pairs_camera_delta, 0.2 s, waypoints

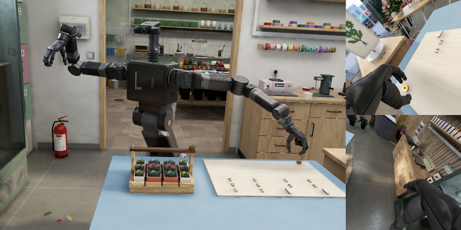R -664 -295 1805, -5 97 25, -47 20 -86, 96, tips 15 -12 123, 21 106 124, 4 106 125, -13 107 122, -28 104 102. L 644 192 1646, -6 96 26, -89 -17 42, 38, tips 16 -20 124, 24 -74 125, 6 -73 126, -10 -40 66, -21 -40 59. Base. Camera 657, 5 -97 -26

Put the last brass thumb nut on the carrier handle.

R: position x=+0 y=+0 z=+0 rotation rx=+0.2 ry=+0.0 rz=-0.2 | L: position x=+35 y=+30 z=+24 rotation rx=+0.2 ry=-2.2 rz=-1.0 grip=+1 thumb thumb_x=+0 thumb_y=+0 thumb_z=+0 index index_x=+0 index_y=-1 index_z=+0 middle middle_x=+0 middle_y=+0 middle_z=+0 ring ring_x=+0 ring_y=+0 ring_z=+0 little little_x=-1 little_y=+0 little_z=-1 | base forward=+0 left=+0 turn_left=+0.0
